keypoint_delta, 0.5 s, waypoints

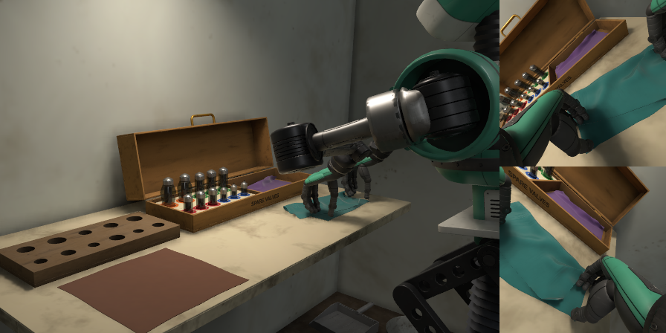R 339 406 1507, -1 100 -1, -80 0 60, 37, tips 9 3 124, 21 56 125, 4 56 125, -12 56 121, -28 58 110. L 210 408 1340, -1 100 1, 74 1 -67, 33, tips 9 -8 124, 21 -56 125, 4 -55 125, -13 -56 122, -27 -58 109. Base. Camera 1209, 0 21 98, 100 -2 0

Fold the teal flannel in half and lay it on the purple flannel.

R501508499501500499494498504t500500500i500500500m500500500r500500500l500501500 L501507498495500506502499500t500500500i500500500m500501500r500500500l500500500 B500500500
